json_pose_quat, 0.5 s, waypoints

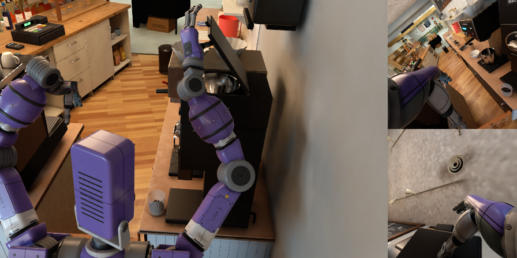R 551 -235 870, 84 -49 25, 9 57 82, 96, tips 15 -12 123, 21 106 124, 4 106 125, -13 107 122. L 447 194 587, 0 0 -100, -100 0 0, 96, tips 15 12 123, 21 -106 124, 4 -106 125, -13 -107 122. Camera -512 -245 1201, 83 2 -56, 5 -100 4
{"right": {"position": [0.551, -0.235, 0.870], "rotation": [0.767, 0.426, 0.442, 0.187], "gripper": 0.096, "thumb": [0.015, -0.012, 0.123], "index": [0.021, 0.106, 0.124], "middle": [0.004, 0.106, 0.125], "ring": [-0.013, 0.107, 0.122]}, "left": {"position": [0.447, 0.194, 0.587], "rotation": [0.001, 0.707, -0.707, 0.000], "gripper": 0.096, "thumb": [0.015, 0.012, 0.123], "index": [0.021, -0.106, 0.124], "middle": [0.004, -0.106, 0.125], "ring": [-0.013, -0.107, 0.122]}}

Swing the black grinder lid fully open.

{"right": {"position": [0.521, -0.336, 0.868], "rotation": [0.798, 0.379, 0.423, 0.202], "thumb": [0.013, -0.012, 0.122]}, "left": {"position": [0.447, 0.193, 0.587]}}
